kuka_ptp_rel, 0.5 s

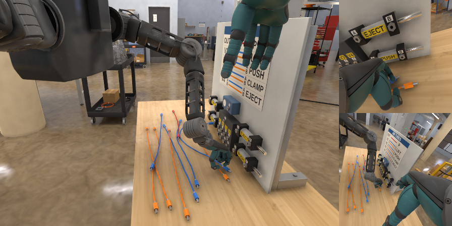R joints 107 62 -94 95 -53 75 148, 512 -243 513, -17 7 -98, 39 92 0, 96, tips 15 -12 123, 21 106 124, 4 106 125, -13 107 122. L joints 72 18 -128 84 -149 66 -29, 522 111 31, 15 -17 -97, -74 -68 0, 9, tips 17 -30 107, 18 -65 107, 6 -43 74, -10 -40 66. Torso joints 570. Base. Camera 478 -629 575, -22 90 -38, 97 24 0

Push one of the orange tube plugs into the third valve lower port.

L: PTP_REL {A1 -2.64, A2 -3.88, A3 -0.27, A4 -7.71, A5 -0.82, A6 -4.43, A7 -2.52}
L: GRIP(9.8)
